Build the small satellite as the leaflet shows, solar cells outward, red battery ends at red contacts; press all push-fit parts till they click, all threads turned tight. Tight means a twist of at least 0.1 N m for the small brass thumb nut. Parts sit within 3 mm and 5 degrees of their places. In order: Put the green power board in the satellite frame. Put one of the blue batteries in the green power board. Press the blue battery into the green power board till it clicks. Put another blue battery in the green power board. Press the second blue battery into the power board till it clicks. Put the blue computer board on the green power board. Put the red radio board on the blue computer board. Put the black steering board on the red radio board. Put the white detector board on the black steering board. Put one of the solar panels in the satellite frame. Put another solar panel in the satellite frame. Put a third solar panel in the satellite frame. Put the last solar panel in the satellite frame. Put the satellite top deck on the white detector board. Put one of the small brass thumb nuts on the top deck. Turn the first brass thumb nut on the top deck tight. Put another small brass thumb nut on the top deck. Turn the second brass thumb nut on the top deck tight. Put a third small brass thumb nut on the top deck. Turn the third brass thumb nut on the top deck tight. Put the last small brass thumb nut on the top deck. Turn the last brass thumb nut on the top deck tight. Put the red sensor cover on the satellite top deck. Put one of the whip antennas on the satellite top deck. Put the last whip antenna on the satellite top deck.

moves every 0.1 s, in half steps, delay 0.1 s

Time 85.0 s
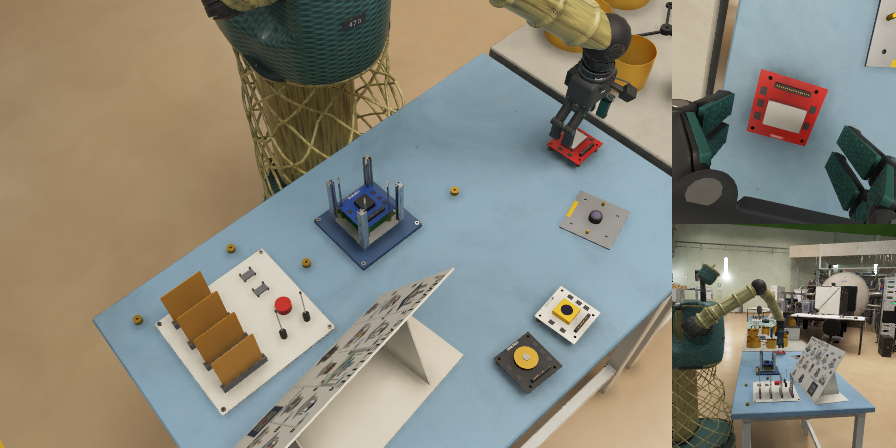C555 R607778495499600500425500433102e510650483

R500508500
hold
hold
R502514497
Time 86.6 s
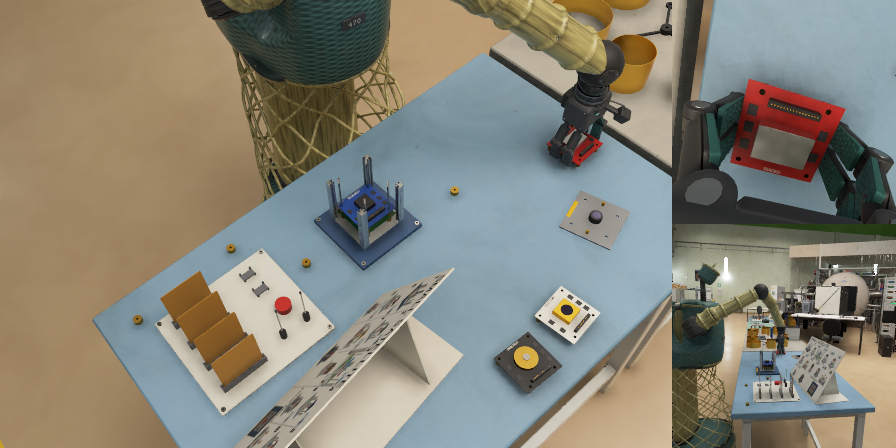C555 R607790494500600500426500433083e515656483

R500500500500500500490
R500500500500500500490
R500500500500500500490
hold
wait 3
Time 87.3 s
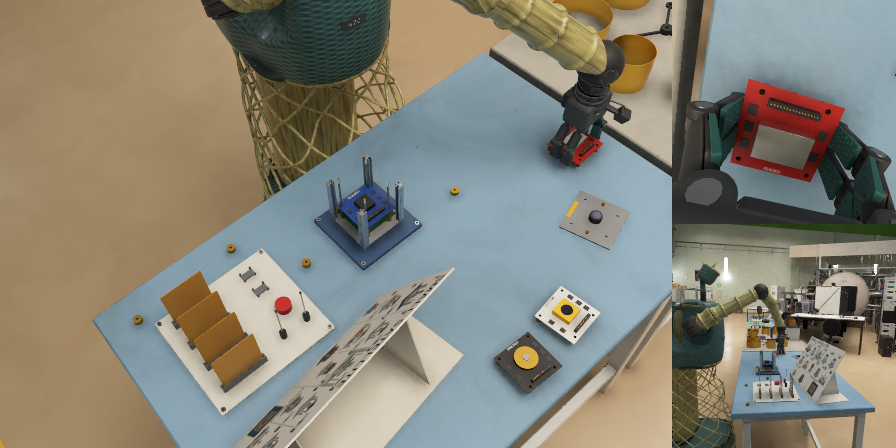C555 R607790494500600500426500433083e515656483

R498476499e491490496
R496450499e478474497
R480422494e459454496
R462406488e441440491
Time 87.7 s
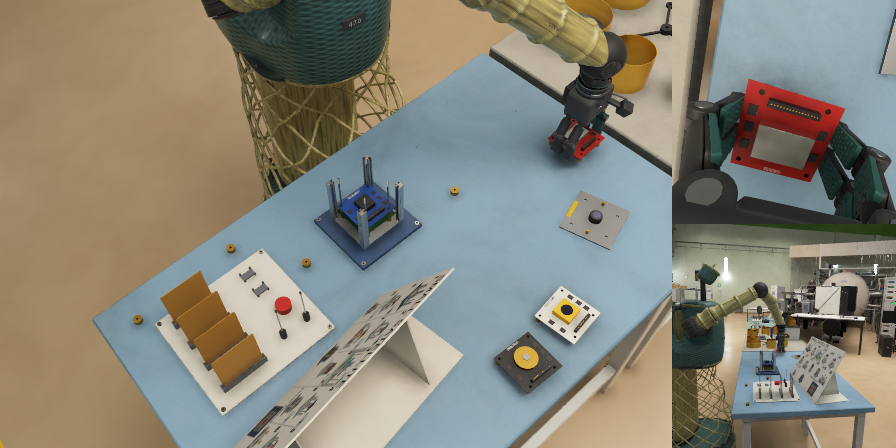C555 R605781494500600500426500433083e510651482

R433408474e419432484
R406424465e405434476
R388444458502502501500e397440471
R382456456e394448471
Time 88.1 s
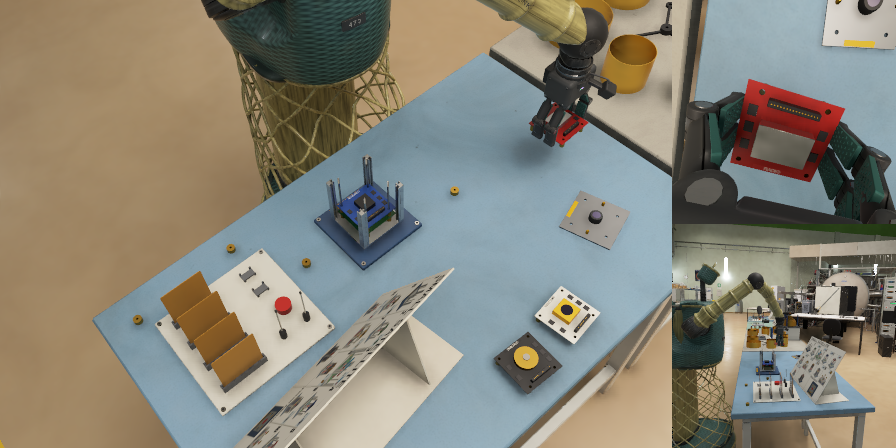C555 R590766488501600500426501433083e496639479

R381464455e391456472
R379466454e389460475
R379464454501502503500e385464480
R378464455e380468484
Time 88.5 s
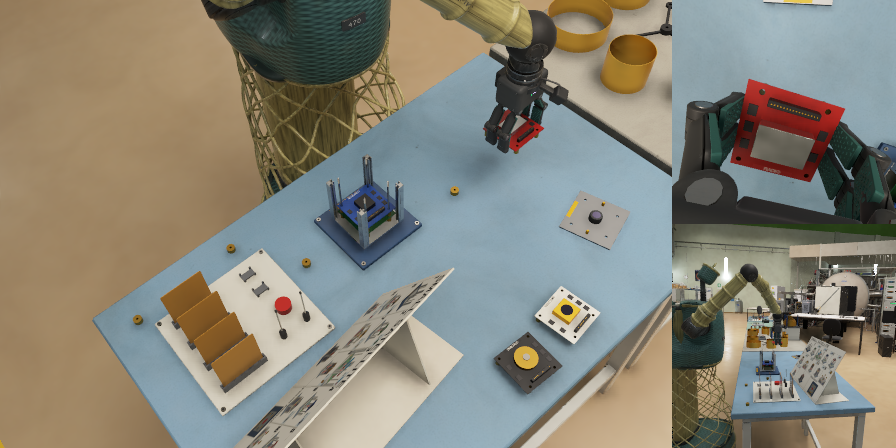C555 R562757477501600500425501434083e465626472

R378464455e378472487
R379464454e376478490
R379466454501502503500e372484495
R379466454e370490499
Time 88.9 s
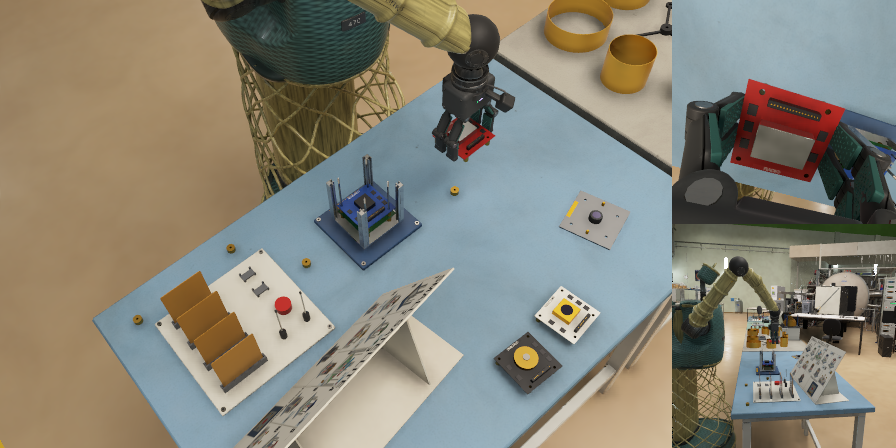C555 R539750468501600501424501435083e445622470

R379464454e367494504
R378464455e368500509
R382468456e373506512
R390474459501502503500e383512515
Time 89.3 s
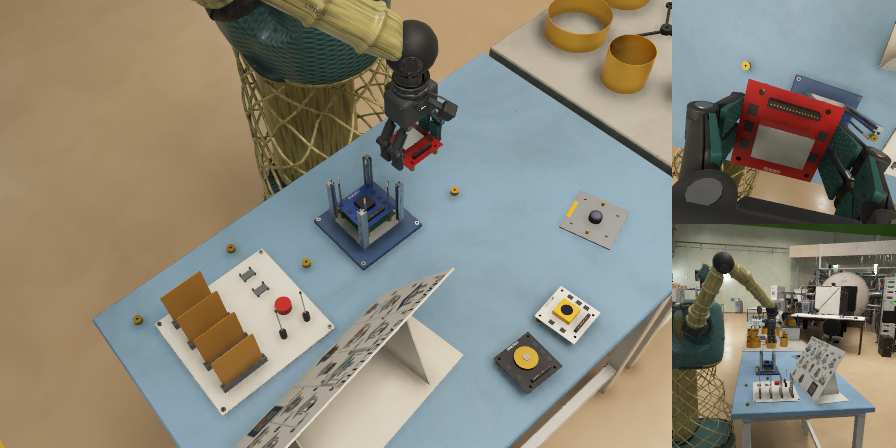C555 R513742458501600501424501435083e415621471

R407502466e411518507
R427532472e445520496
R459546482e481516489
R483544493e505510486
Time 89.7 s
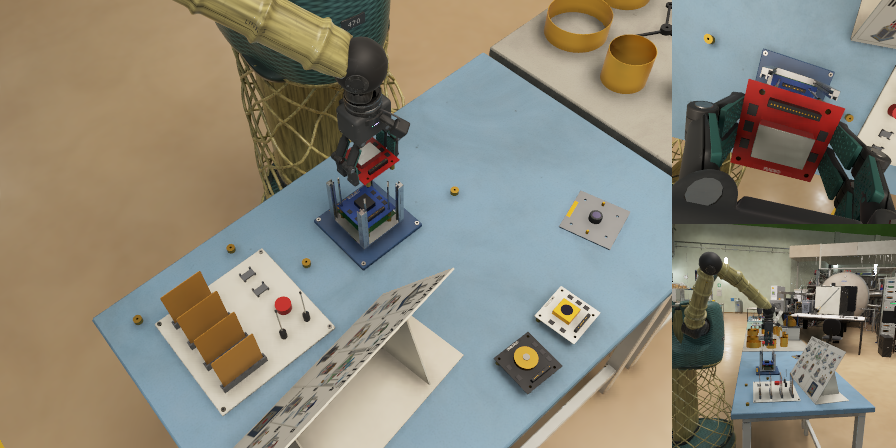C555 R495745451500600501423501436083e394625472

R497526501e510504492
Re504500498
hold
hold
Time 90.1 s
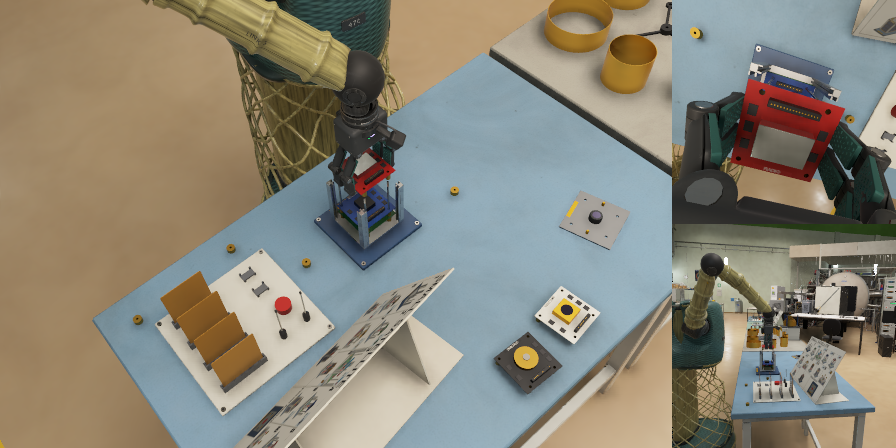C555 R494749451500600501423500436083e395626470

hold
hold
R499502502498500499500
R499506502
R500508500
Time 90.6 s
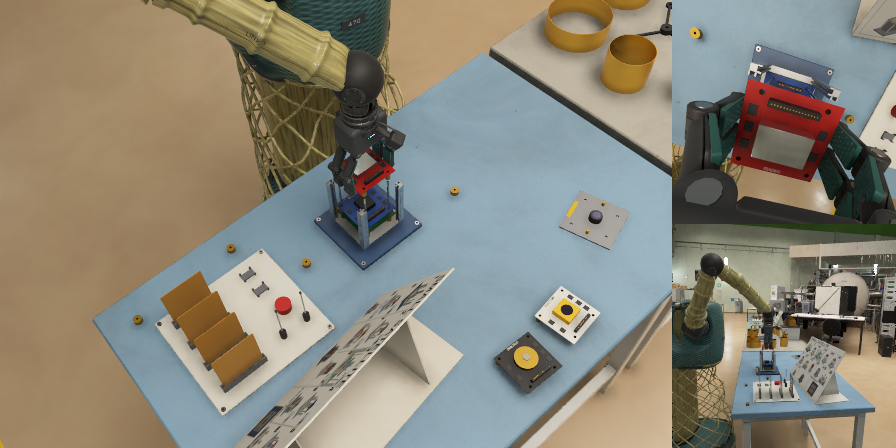C555 R494750451500600501423500436083e395626470

R503510499
R502512501
R499512502
R500510500
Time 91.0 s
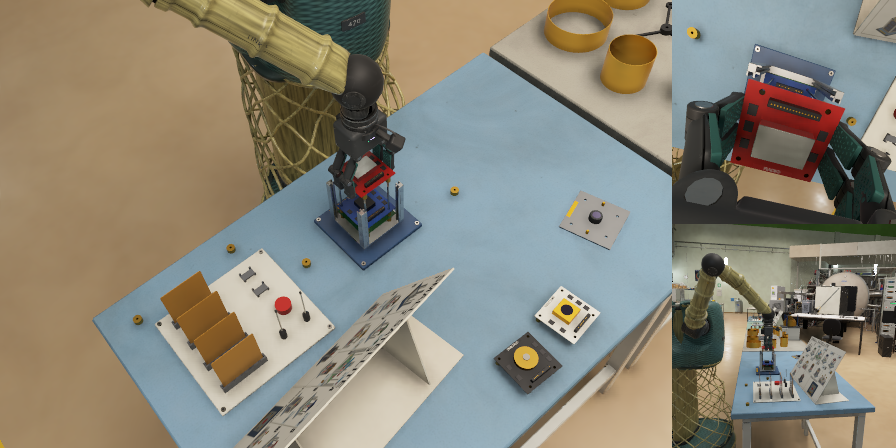C555 R494752451500600501423500436083e396626469

R500510500
hold
R502502501
hold
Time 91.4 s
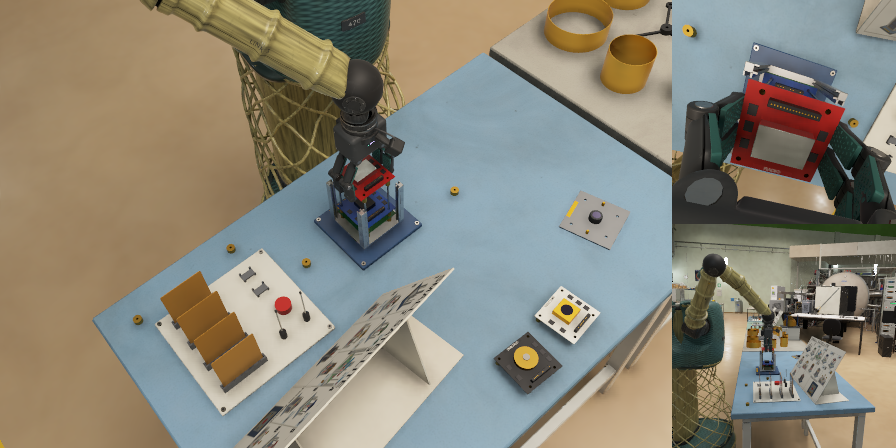C555 R494754451500600501423500436083e397627469

hold
R500502500e496506495
R500520500e506510487
R499540502e520512482
R500554500e529514479
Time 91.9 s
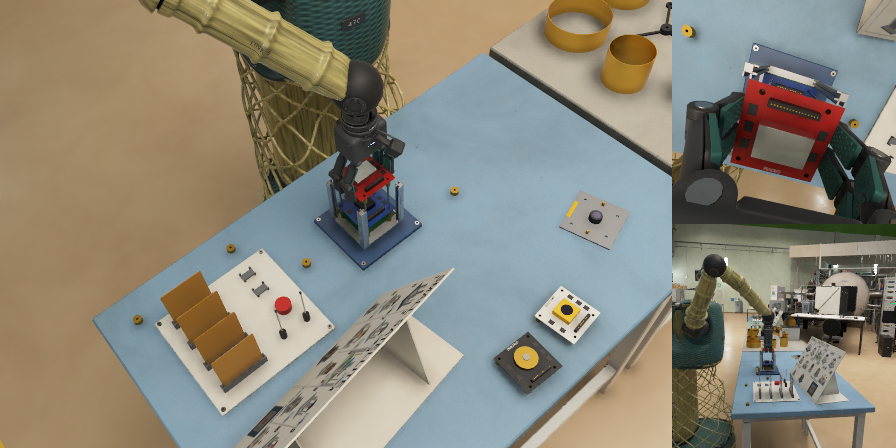C555 R494757451500600501424501436083e399628466

R502560501e533516477
R499560502500500500500
R499554502
R502538501
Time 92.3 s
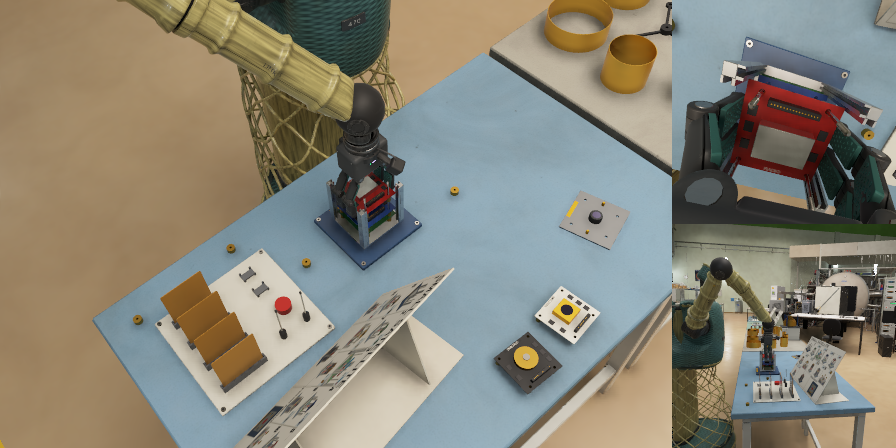C555 R494770451500600501424500436083e406632461

R500524500
R499518502
R499518502e508510491
R500518500
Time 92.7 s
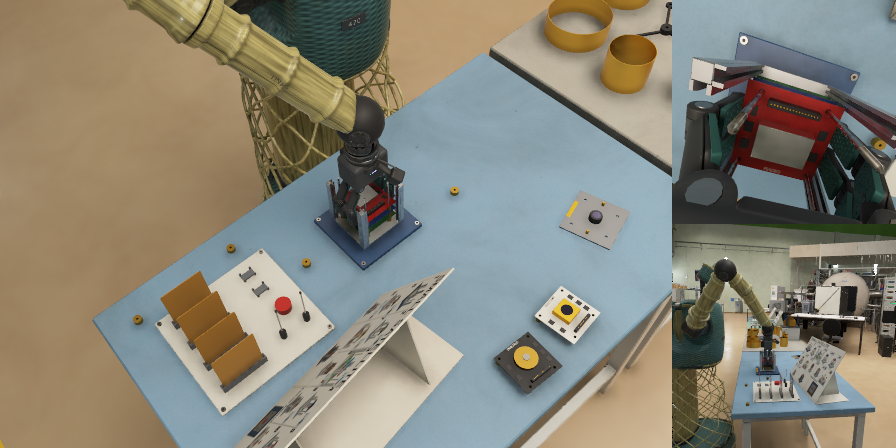C555 R494774451500600500424500436083e409632460

hold
R499508502
R499500502
hold
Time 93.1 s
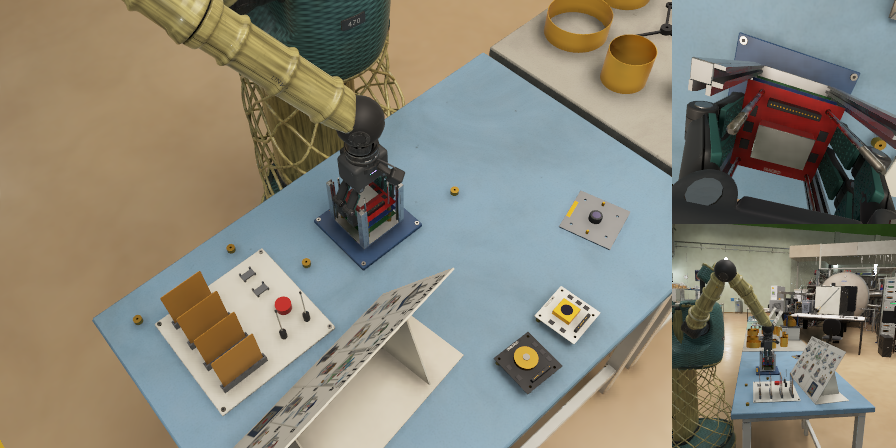C555 R494774451500600500423500436083e408632460

hold
R500498500500500500500
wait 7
R500498500500500500510
R500500500
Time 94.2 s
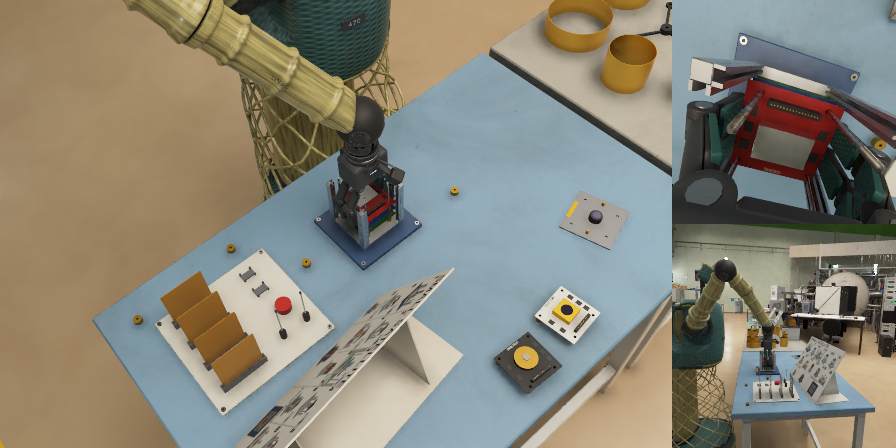C555 R494774451500600500423500436083e408632460

hold
hold
hold
hold
R501478503
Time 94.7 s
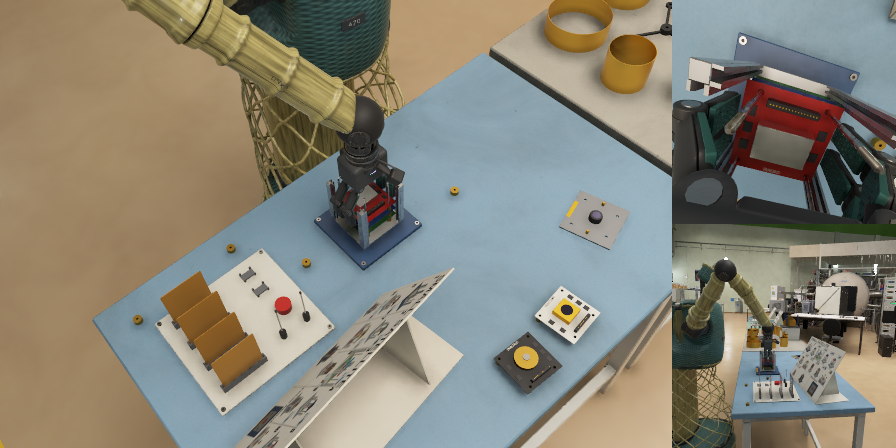C555 R494774451500600500423500436093e408632460

R499454502
R499424502e456482528
R502406501e447480534
R505406496e455480534
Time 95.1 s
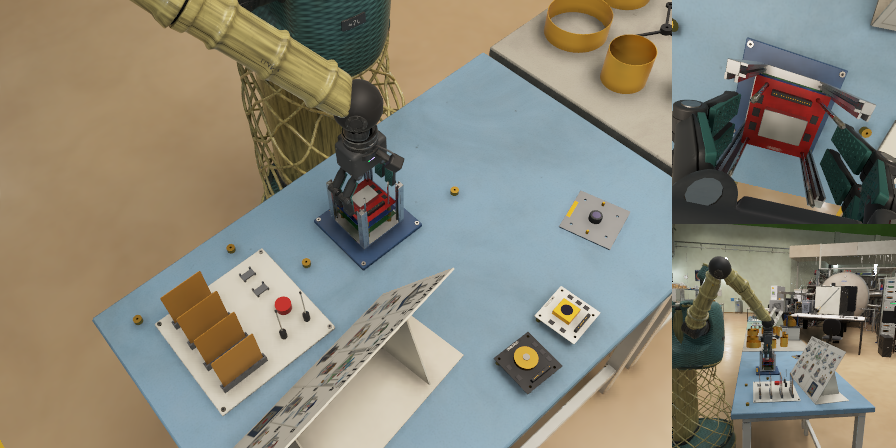C555 R494762451500600500423500436093e403629464

R511418491502500501509e473486525
R533446477e508494503
R554476457e543502483
R575504440e574514466
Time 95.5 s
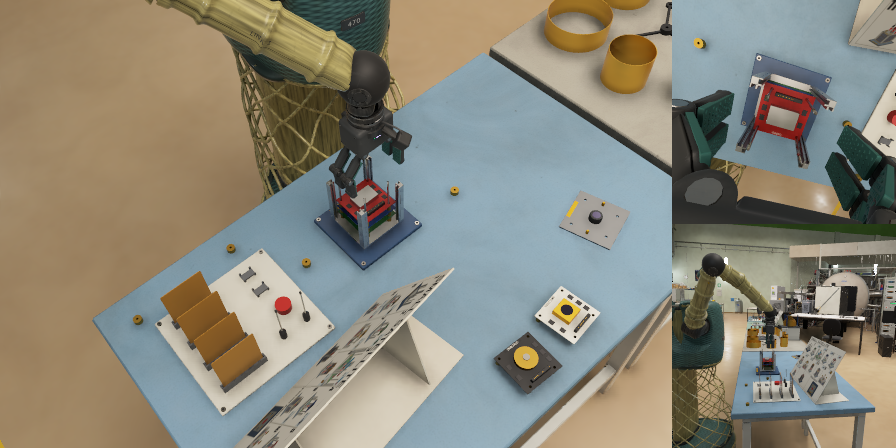C555 R498747447500600501423501436102e397626469

R586516430500502500500e587522458
R594518426e594528455
R596520423498502499500e595534456
R597522421498504499500e596540459
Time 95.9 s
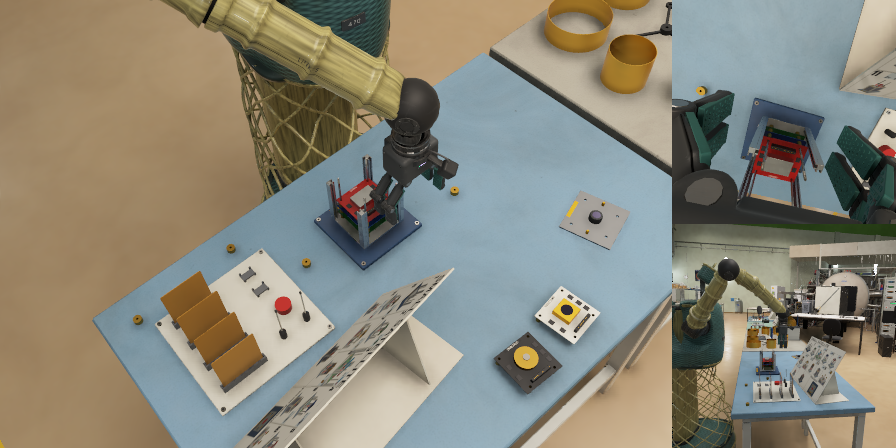C555 R517750432500600501423501437102e415630461

R597522418e594546462
R594522416498502499500e591550465
R589524413e589554466
R583524407498502499500e583560467
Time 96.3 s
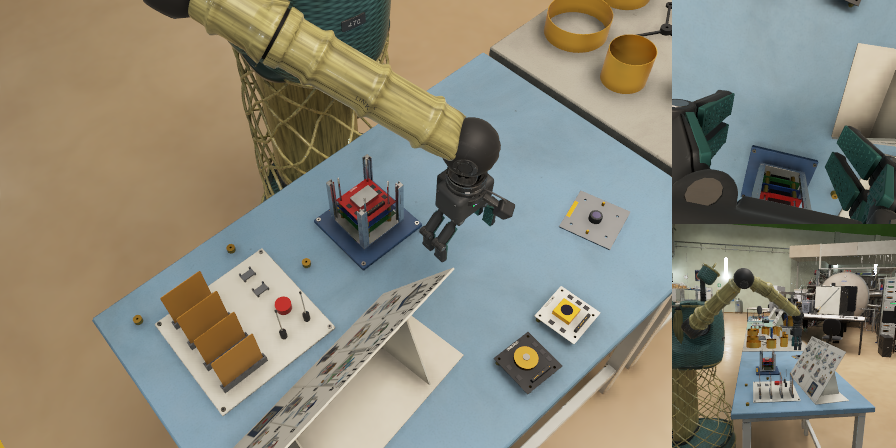C555 R537755414499600502421500438102e435640453

R575528401e579566469
R565532397497502498500e574572470
R561532394497502498500e572578472
R553534394e573586475
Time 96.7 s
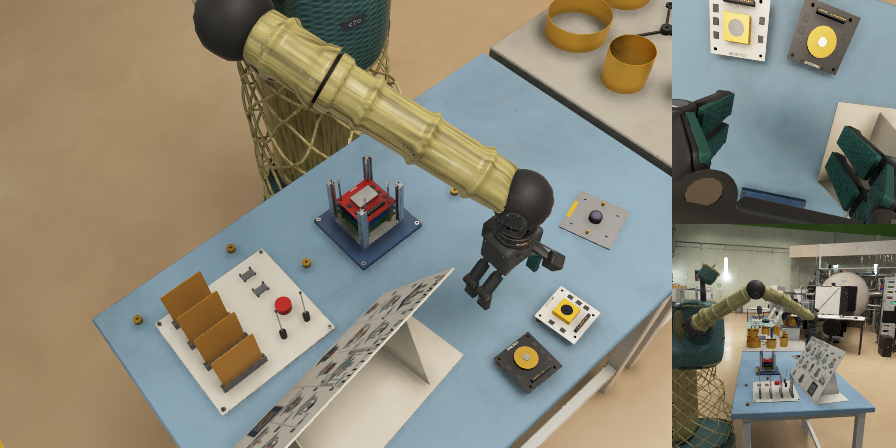C555 R555762390499600502421501439102e457659444

R547542399497502501500e572592479
R537558421
R527570443496502499500
R513564467
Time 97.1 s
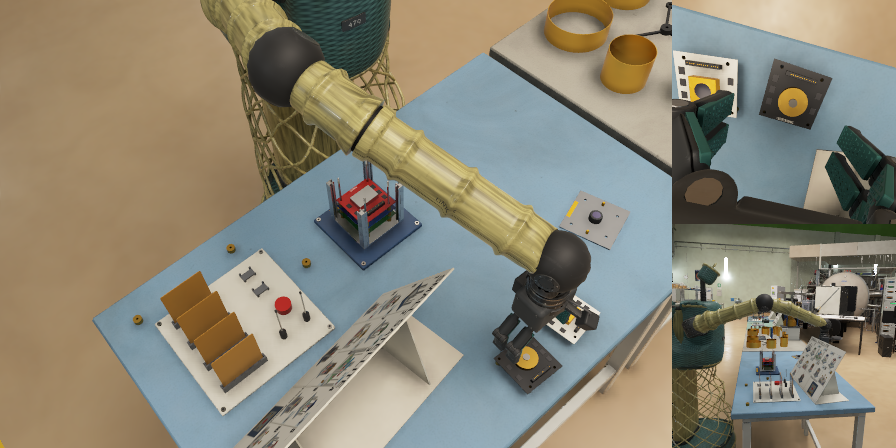C555 R562771374499600502420500440102e469674441

R503546488
R499524497
hold
hold
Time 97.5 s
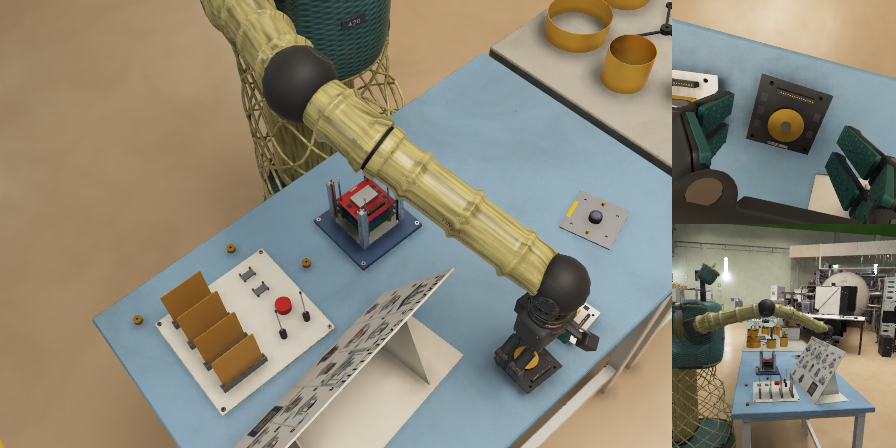C555 R563780371499600500420500440102e473682440

hold
R498512499
R497528498
R498538496501500498500
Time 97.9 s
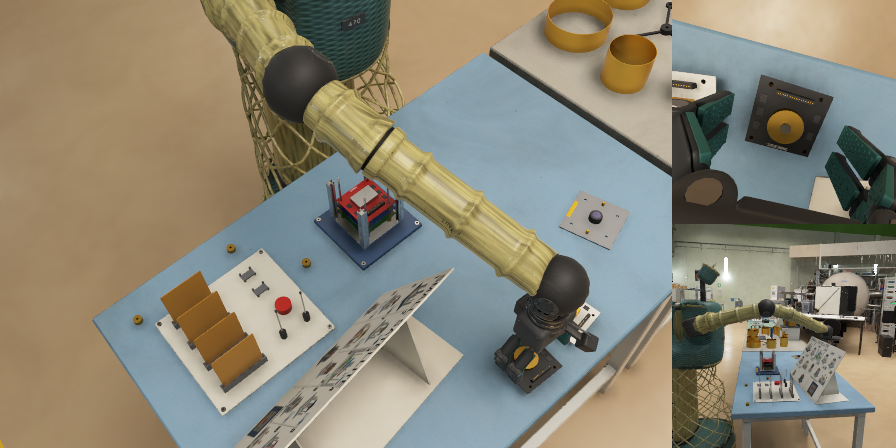C555 R563783371499600500420499440102e474684439

R499538497
R500534500
R499528502e501518496
R499514502e499512494
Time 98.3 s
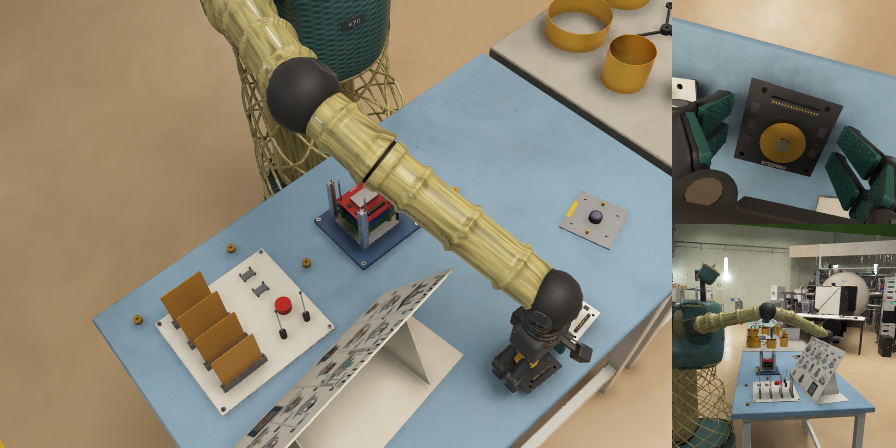C555 R563790370500600501420500440102e474687439

Re497502498
hold
R502500501500500500460
R502500501500500500460
